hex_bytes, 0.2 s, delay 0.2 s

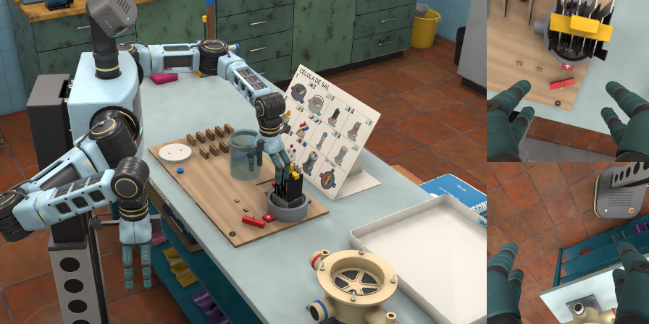R -224 930 1062, 0 100 0, -10 0 100, 112, tips 19 -66 131, 19 66 131, -19 66 131, -19 -66 131. L 77 1051 1613, 0 100 1, 74 0 -68, 87, tips 18 52 131, 19 -51 131, -19 -51 131, -19 51 131. Base. Camera 1248, 0 53 85, 100 0 0

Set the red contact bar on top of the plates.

8008008008008008000008008008008008008008008008008008008007297BE991807804711376800800800800800800800800800800800800800800800
